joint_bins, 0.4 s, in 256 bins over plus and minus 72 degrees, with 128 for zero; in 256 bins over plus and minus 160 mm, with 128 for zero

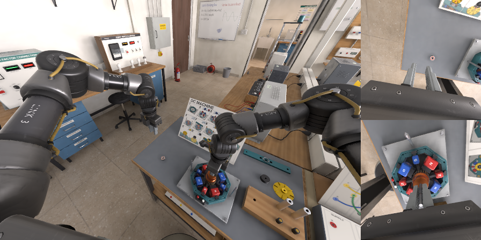R joints 99 10 -114 113 -66 0 -55, 436 -82 136, 0 0 -100, 91 -41 0, 10. L joints 109 26 -125 89 -64 17 -53, 582 260 196, 0 0 -100, -41 -91 0, 24. Torso joints 786. Base. Camera 135 16 692, 75 15 -65, 19 -98 0

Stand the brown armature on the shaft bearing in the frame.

127 128 126 127 129 127 127 0 129 128 128 128 128 129 128 57 125 128 128 128
